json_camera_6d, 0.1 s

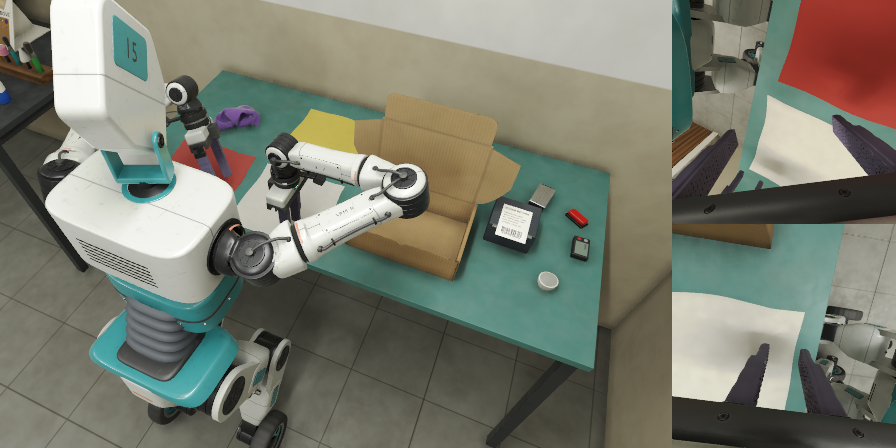R -117 1 1230, 0 63 78, -40 71 -58, 40. L -310 -114 1278, 27 83 48, -5 -49 87, 128. Base. Camera 1018, 1 -63 -77
{"right": {"position": [-0.117, 0.001, 1.230], "rotation": [0.918, 0.308, -0.249, -0.396, 0.712, -0.579], "gripper": 0.040}, "left": {"position": [-0.310, -0.114, 1.278], "rotation": [-0.962, 0.257, 0.090, -0.049, -0.489, 0.871], "gripper": 0.128}, "base": [0.000, 0.000, 0.000]}

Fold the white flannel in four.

{"right": {"position": [-0.117, 0.001, 1.231], "rotation": [0.918, 0.309, -0.248, -0.396, 0.712, -0.579], "gripper": 0.040}, "left": {"position": [-0.292, -0.094, 1.265], "rotation": [-0.977, 0.090, 0.192, 0.105, -0.583, 0.806], "gripper": 0.128}, "base": [0.000, 0.000, 0.000]}
